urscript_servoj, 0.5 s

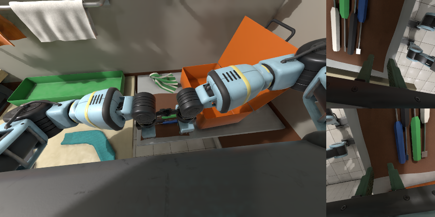R joints 118 30 -114 123 77 -70 3, 371 -110 826, 1 -1 -100, 100 4 1, 30. L joints 92 20 -87 116 68 -95 6, 364 31 828, 1 0 -100, -100 -3 -1, 30. Torso joints 415. Base. Head -6 57. Camera 179 -7 1308, 54 -5 -84, -10 -99 0
servoj([2.0572, 0.5250, -1.9957, 2.1503, 1.3526, -1.2281, 0.0538]) # right
rq_move(186) # right
servoj([1.6119, 0.3536, -1.5177, 2.0276, 1.1798, -1.6596, 0.1019]) # left
rq_move(186) # left
set_torso([0.415])
set_base([0.000, 0.000, 0.0000])
set_head([-0.1007, 0.9991])

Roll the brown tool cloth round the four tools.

servoj([2.3162, 0.3700, -2.2868, 2.1488, 1.4664, -0.9305, 0.1009]) # right
servoj([1.6084, 0.3541, -1.5187, 2.0265, 1.1774, -1.6580, 0.1005]) # left
set_torso([0.416])
